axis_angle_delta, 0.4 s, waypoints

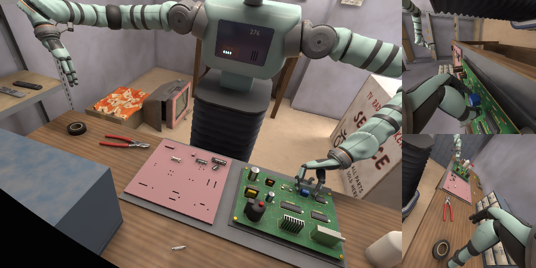R 400 -499 202, -1 0 -100, 51 86 0, 81, tips 13 -10 103, 18 89 104, 3 90 105. L 417 312 47, 69 -4 -72, 3 100 -3, 19, tips 13 -18 105, 13 -61 106, 5 -37 62. Camera 888 86 525, -76 -18 -62, -32 94 11

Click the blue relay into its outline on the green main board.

right position: 0.0 0.0 0.0; thumb: 0.0 0.0 0.0; middle: 0.0 0.0 0.0
left position: 0.0 -0.1 2.3; rotation: -0.44 0.02 0.90 8.6; gripper: 1.9; thumb: 0.0 0.0 0.0; index: 0.0 0.0 0.0; middle: 0.0 0.0 0.0
